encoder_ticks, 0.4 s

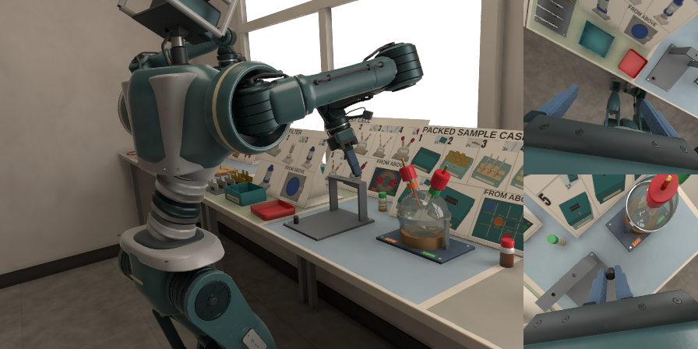R joints 102 31 -109 107 -96 90 -65, 453 -162 175, 15 -30 -94, -65 -75 14, 15. L joints 134 59 -104 114 120 -103 59, 359 258 379, 0 0 -100, 7 -100 0, 110. Torso joints 417. Base. Camera -470 -842 448, 63 74 -23, 75 -66 -9
3214,2400,810,3267,953,3070,1308,15,3572,2723,863,3343,3410,874,2724,110,417,0,0,2048

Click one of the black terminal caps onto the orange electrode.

3317,2446,787,3239,987,3189,1180,0,3572,2724,862,3344,3409,875,2724,110,418,0,0,2048
